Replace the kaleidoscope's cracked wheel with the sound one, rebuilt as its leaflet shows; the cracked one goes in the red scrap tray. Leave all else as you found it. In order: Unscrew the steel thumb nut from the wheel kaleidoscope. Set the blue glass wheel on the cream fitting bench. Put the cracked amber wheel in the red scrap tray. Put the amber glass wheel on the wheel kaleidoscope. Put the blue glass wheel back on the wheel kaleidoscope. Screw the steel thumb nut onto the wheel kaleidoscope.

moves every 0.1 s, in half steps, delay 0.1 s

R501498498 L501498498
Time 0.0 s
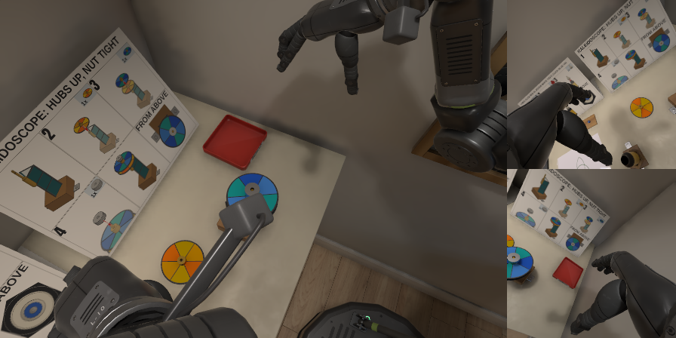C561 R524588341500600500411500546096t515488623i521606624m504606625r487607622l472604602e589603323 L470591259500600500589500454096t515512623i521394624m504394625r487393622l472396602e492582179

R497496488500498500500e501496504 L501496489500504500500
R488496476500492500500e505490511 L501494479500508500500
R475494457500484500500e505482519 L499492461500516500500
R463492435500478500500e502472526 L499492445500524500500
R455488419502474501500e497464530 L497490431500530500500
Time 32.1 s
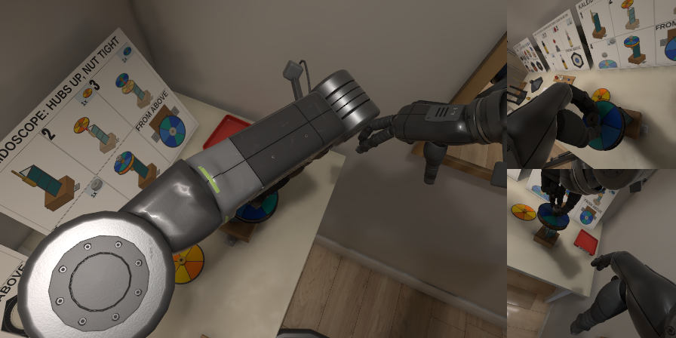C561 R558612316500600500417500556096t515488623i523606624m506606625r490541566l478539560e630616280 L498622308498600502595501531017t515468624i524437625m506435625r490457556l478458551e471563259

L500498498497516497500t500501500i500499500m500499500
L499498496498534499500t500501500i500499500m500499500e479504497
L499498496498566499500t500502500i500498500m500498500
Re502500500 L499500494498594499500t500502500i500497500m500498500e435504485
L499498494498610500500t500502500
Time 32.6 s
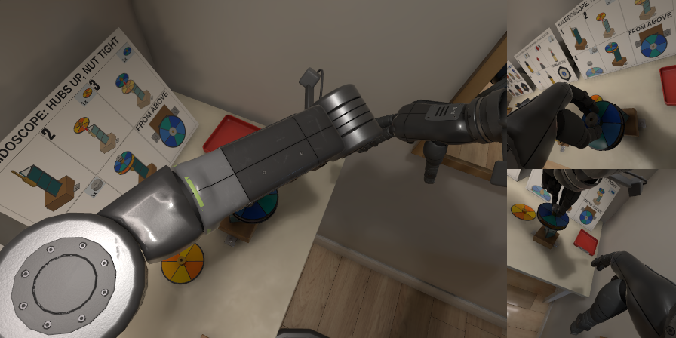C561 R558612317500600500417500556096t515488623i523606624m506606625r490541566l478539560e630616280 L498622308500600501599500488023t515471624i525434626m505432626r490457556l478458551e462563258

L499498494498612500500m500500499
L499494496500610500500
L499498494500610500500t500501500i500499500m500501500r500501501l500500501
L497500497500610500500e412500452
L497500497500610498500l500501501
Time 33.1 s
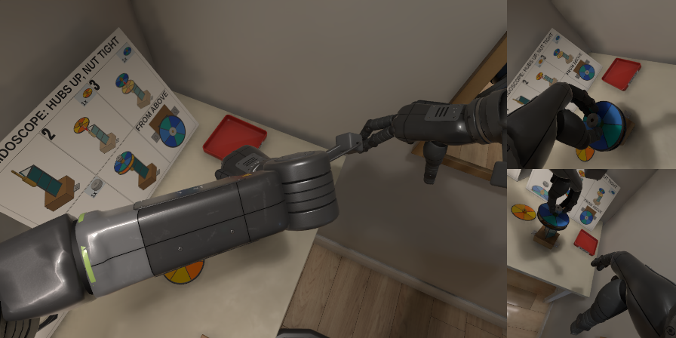C561 R558612316500600500417500556096t515488623i523606624m506606625r490541566l478539560e630616280 L498622308499600500552501414025t515473624i524432626m505432625r490458556l478458551e444561251

L497498497500608498500r500500502l500500501
L497498497500606498500t500501500r500502503l501501503e435520452
L498498499500598498500i499500500m501500500r500501506
L498498499500586498500l501502505
L498502499500582498500r500500504
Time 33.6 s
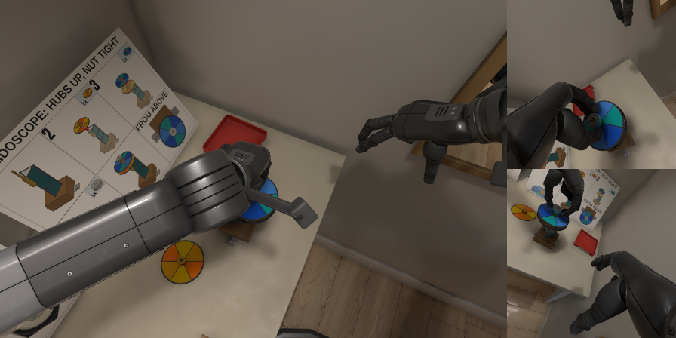C561 R558612316500600500417500556096t515488623i523606624m506606625r490541566l478539560e630616279 L498622307499600500456500410026t514474624i524432626m506433625r490459562l478460555e425566238

L496498501500582498500l501501504
L496498499500582498500r500500502
L498498499500586500500r500500502e516540521
L500500498500592500500
L500498500500598500500
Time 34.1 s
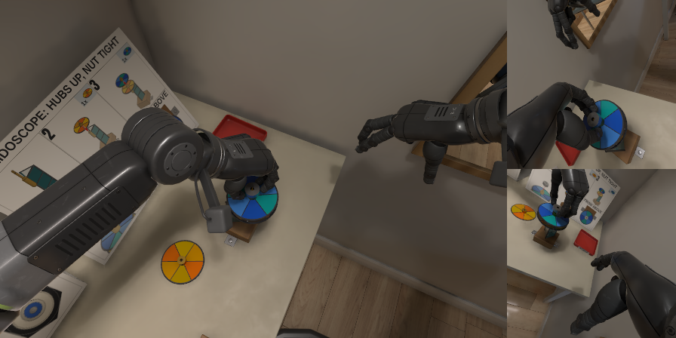C561 R558612316500600500417500556096t515488623i523606624m506606625r490541566l478539560e630616280 L498622308499600500406499465026t514474624i524432626m506433625r490459566l479461559e427577241

L500498500500604500500e569526555
L500498498500610500500
L500498498500612500500
L501498498500608502500e615490556
L501500496500594502500
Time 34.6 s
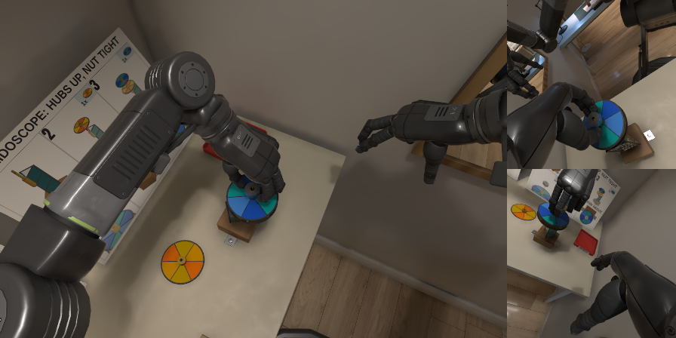C561 R558612316500600500417500556096t515488623i523606624m506606625r490541566l478539560e630616280 L498622308501600500418500557026t514474624i524432626m506433625r490459566l479461559e450580255

L499498496499572502500e590472529
L497498497499540504500
hold
L495498497
hold
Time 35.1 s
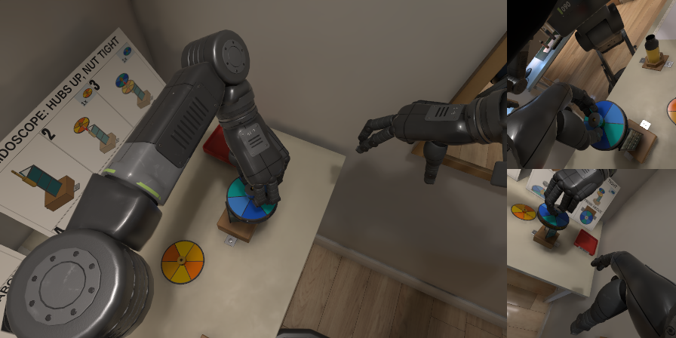C561 R558612316500600500417500556096t515488623i523606624m506606625r490541566l478539560e630616280 L498622308500600500441500581027t514474624i524432626m506433625r490459566l479461559e461576259

hold
Lt501499500i500502500m500501500
L500500498502498500500t501495500i500505500m500505500
Li500505500m500505500
L497498497500496500500t500496500i500505500m500504500
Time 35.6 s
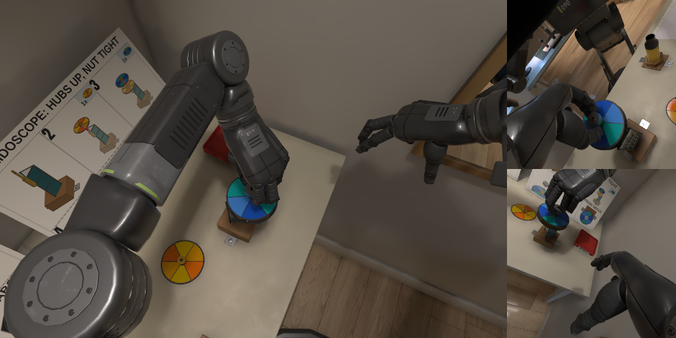C561 R558612316500600500417500556096t515488623i523606624m506606625r490541566l478539560e630616280 L498622308500600501440499580021t515471624i524435626m506436626r490459566l479461559e460576259

L499498496500482500500t500498499i500503499m500502499
L500498498500464500500t501492498i499504498m500504498r500500498l500500498
L497498497500434500500t502487496i499506498m499506497r500500497e425504471
L497498497502408500500t502486496l501500497
L497496497501392498500i499507498m500506498r500500497e386498442
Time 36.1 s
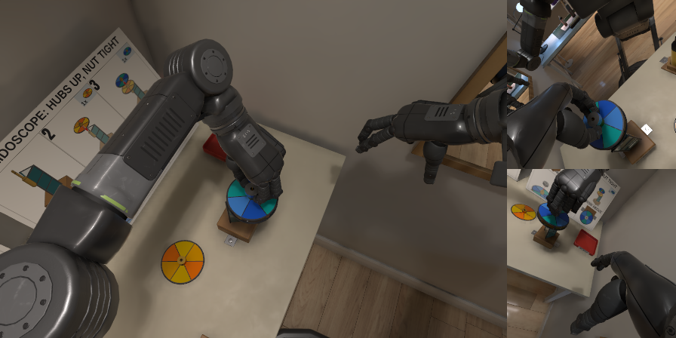C561 R558612316500600500417500556096t515488623i523606624m506606625r490541566l478539560e630616280 L498622308498600500412498547018t515470624i524436625m506437625r490459563l479461557e446577254

L499496496501388498500i499508498r500500497l501499497
L499496496501390498500e415474439
L501496496501394498500r500500497l500500498
L501496496501402498500l500500498e457432453
L501496496501416498500
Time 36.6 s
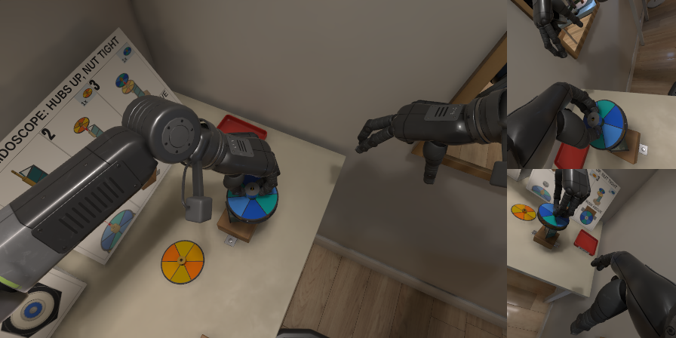C561 R558612316500600500417500556096t515488623i523606624m506606625r490541566l478539560e630616280 L498622308499600500411499455018t514470624i524437625m507437625r490460559l479460554e426569240

L501496496502422500500t503486496r500499498l500499498
L501498498502426500500e517418487
L501498498500430500500
L501496498500432500500t504486496r500499499l500499499e526456504
L503498497500424502500e516502516
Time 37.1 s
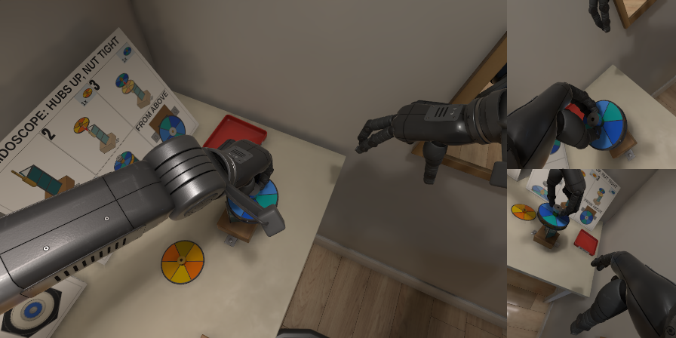C561 R558612316500600500417500556096t515488623i523606624m506606625r490541566l478539560e630616280 L498622308500600499456500410018t514470624i524437625m507437625r490459557l478459552e430551236

L503498497502412501500e524518529
L503498497502404501500r500499499
L504496499500398502500e571484546
L504496499500392502500e589480550
L504496499500388502500
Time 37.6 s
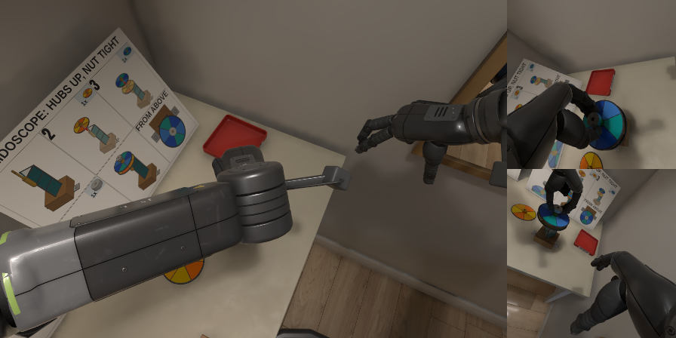C561 R558612316500600500417500556096t515488623i523606624m506606625r490541566l478539560e630616280 L498622307501600500540499408018t514470624i524437625m507437625r490457556l478459551e442551246

L502496501500388502500e598498548
L502496501500388502500
L502496501500390502500t505486496e576558547
L502496501500388502500e559598545
L500498500500394500500m499509497
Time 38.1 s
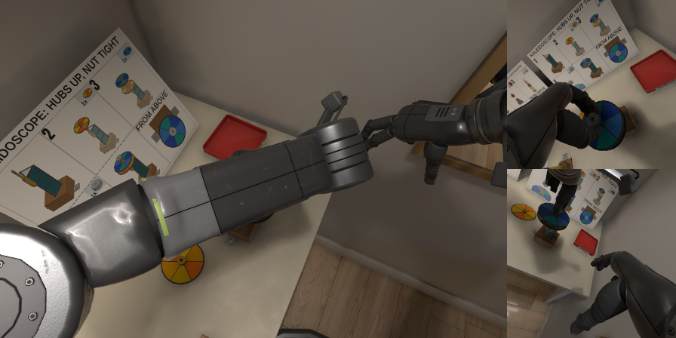C561 R558612316500600500417500556096t515488623i523606624m506606625r490541566l478539560e630616280 L498622308500600501599500484017t516469624i524438625m507435626r490457556l478459551e461561257

L500498498500410500500e560522518
L501498498500432502500e556492509
L501496498500466502500
hold
Lt501488497m500509496
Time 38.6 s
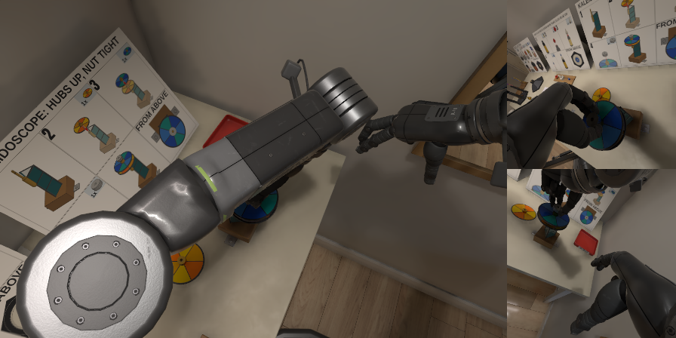C561 R558612316500600500417500556096t515488623i523606624m506606625r490541566l478539560e630616280 L498622308500600501595500532017t517469624i524437625m506436626r490457556l478459551e470563259

hold
Lt501493498i499504499m500505498
Lt500499500i500501500m500501500
L501498498498510500500t500501500i500499500m500499500
L500498498498524500500t500501500i500498500m500499500
L500498498500548500500t500502500i500498500m500498500e472500495
L499498496500578500500t500503500i500498500m500498500e448502490
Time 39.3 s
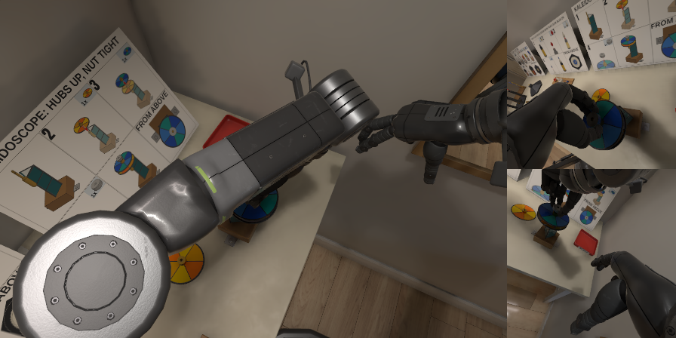C561 R558612316500600500417500556096t515488623i523606624m506606625r490541566l478539560e630616280 L498622308499600500598501521021t517470624i524435626m506434626r490457556l478459551e468563259

L499498496500600500500m500498500
L497498497500610500500t500501500e425478473
L497496497500610500500
L499498494500612500500i500499500r500500503l500500503
L499496496500610498500t499501500m500500499r500501504l500501503
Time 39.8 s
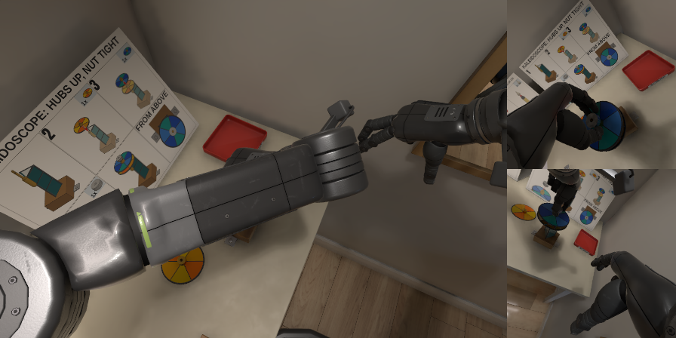C561 R558612316500600500417500556096t515488623i523606624m506606625r490541566l478539560e630616280 L498622308499600500576500435025t517473624i524433626m506432626r490457556l478459551e448560252

L497498497500612498500r500502507l501502506
L497500497500610500500r500501504l500501503e415518449
L497498497500606500500t499501500r499499503l500500503
L498498499500602498500r500500502l500500502
L498498499500592498500r500500502e457524468
